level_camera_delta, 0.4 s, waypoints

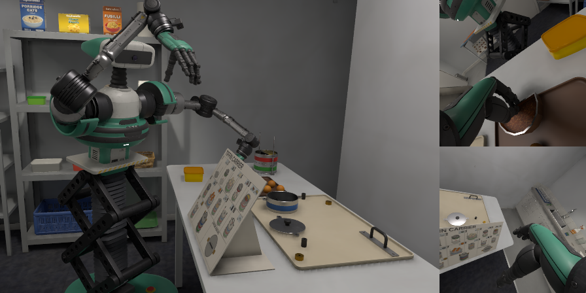R -111 37 1091, 0 100 0, 82 0 -57, 96, tips 15 -12 123, 21 106 124, 4 106 125, -13 107 122, -28 104 102. L 54 515 1609, -1 100 0, 93 1 36, 0, tips 15 -39 124, 23 -52 125, 7 -52 125, -10 -40 60, -21 -40 55. Base. Camera 1312, 1 21 98, 100 -3 0

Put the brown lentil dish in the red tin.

L503462504t502484494i498507497m499508496r500499497l500499498 B500500500
